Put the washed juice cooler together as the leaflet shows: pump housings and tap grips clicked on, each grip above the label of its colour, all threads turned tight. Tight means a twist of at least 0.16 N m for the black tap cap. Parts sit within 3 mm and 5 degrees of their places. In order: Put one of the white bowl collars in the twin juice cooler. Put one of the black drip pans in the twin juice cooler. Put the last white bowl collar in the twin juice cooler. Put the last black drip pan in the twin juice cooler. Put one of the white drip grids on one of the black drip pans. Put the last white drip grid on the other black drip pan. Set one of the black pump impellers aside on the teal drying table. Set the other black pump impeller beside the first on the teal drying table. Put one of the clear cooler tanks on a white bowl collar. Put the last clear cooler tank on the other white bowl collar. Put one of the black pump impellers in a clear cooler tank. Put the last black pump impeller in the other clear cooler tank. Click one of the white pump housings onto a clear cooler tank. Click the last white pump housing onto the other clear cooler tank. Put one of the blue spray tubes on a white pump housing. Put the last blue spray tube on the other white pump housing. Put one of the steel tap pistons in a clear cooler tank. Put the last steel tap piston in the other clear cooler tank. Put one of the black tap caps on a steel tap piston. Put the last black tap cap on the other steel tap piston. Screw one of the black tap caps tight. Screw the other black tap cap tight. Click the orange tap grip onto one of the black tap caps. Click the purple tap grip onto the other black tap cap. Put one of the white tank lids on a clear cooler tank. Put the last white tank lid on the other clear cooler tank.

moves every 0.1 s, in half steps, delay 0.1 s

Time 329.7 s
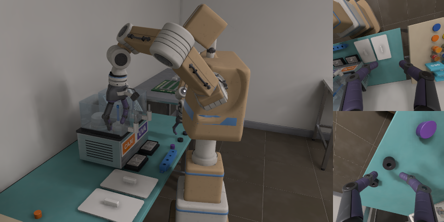C521 R532698659496597526402500482050t500467646i500533647e543587680 L462595466492600504450500413048t500533646i500468646e508522427

R500536497498500501500
R500534497
R502530499
R502518499
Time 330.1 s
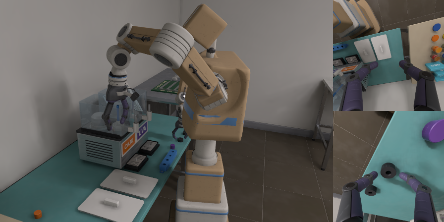C521 R532707658495597525402500482050t500467646i500533647e540592677 L462595466492600504450500413048t500533646i500468646e508522427

R502504499
hold
hold
Rt500505500i500495500
hold
